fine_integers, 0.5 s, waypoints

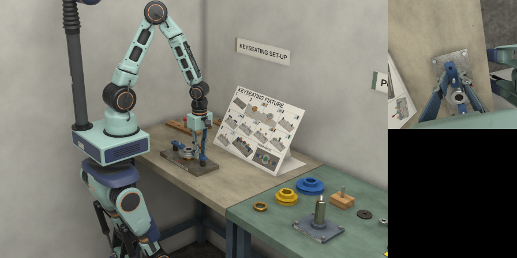R 306 -171 75, 1 0 -100, -100 -1 -1, 26. Base. Camera -878 -1655 988, 56 73 -39, 79 -62 -1
30553,-17132,7501,-22257,22051,-69,2555,0,0,0

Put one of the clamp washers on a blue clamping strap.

30553,-17133,7501,-22256,22048,-65,4080,1,2,0
